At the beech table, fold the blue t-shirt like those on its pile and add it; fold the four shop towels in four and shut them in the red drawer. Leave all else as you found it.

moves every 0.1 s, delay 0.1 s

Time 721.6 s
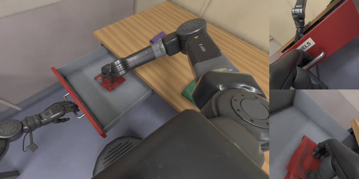C560 R470649354499600501432499574041t516519624i521575626m504575625r487575622l473577610e556563343 L428652296531591529433542439056t515489624i521418626m504418625r487417622l473415609e391601196 E466554

R504501509i500500499
R504501509
R504501509
R503501508
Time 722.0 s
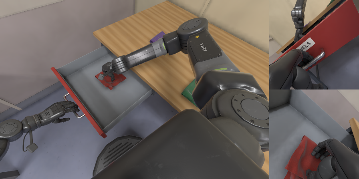C560 R470649357499600501432499574041t515519624i521574625m504575625r487575622l473577610e556562343 L428652296531591529433542439056t515489624i521418626m504418625r487417622l472415609e391601196 E466554

R503501509
R504501509
R504500508
R503500506
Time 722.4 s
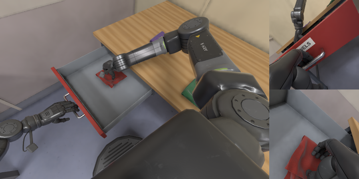C560 R471649361499600501432499574041t515519624i521574625m504575625r487575622l473577610e557562343 L428652296531591529433542439056t515489624i521418626m504418625r487417622l472415609e391601196 E466554

R502501504t499501501i500500501
hold
hold
hold
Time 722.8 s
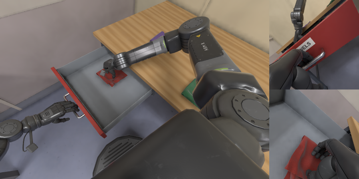C560 R471649363499600501432499574040t515519625i521575626m504575625r487575622l473577610e557562343 L428652296531591529433542439056t515489624i521418626m504418625r487417622l472415609e391601196 E466554

R502498499
R501495499t499501499
R500490499
R499486498t500500499
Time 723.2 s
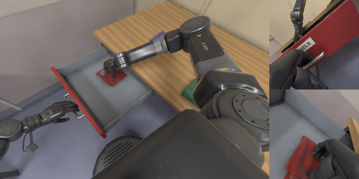C560 R472648362500600501432499574039t515520625i521575626m504575625r487575622l473577610e557561343 L428652296531591529433542439056t515489624i521418626m504418625r487417622l472415609e391601195 E466554

R498481497t500499500
R498478496r500499500
R499472498500499500500e504482501
R500467499t501500500i500499500m500499500e504478501
